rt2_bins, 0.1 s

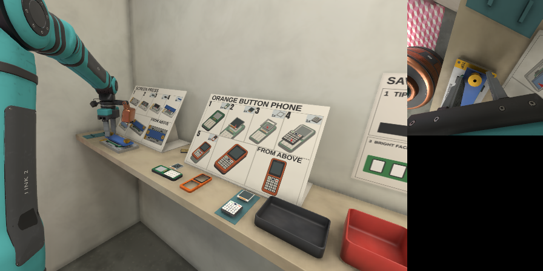R 671 315 48, 0 0 -100, 97 25 0, 46. Camera -39 -373 319, 92 28 -28, 30 -95 5

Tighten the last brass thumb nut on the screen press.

0 128 128 134 127 127 129 148
